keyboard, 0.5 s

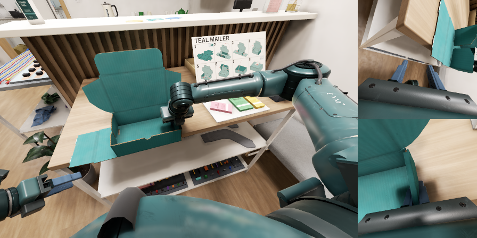R -20 397 395, -13 90 41, 95 0 30, 9. L -348 445 170, 43 65 63, 71 -67 22, 50. Base. Head -18 44. Camera 1237, 0 69 72, 100 0 0

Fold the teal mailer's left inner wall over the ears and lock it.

R> x9 L> a12 r33 w32 i1 q1 l2
